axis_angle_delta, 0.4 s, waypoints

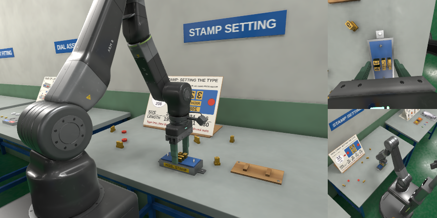R 431 -98 42, 0 0 -100, -100 -1 0, 67. Base. Camera -179 -455 392, 80 55 -24, 55 -83 -5

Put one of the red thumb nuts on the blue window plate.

position: 1.3 3.6 4.2; rotation: 0.01 0.00 1.00 8.1; gripper: 5.1
base: 0.0 0.0 0.0
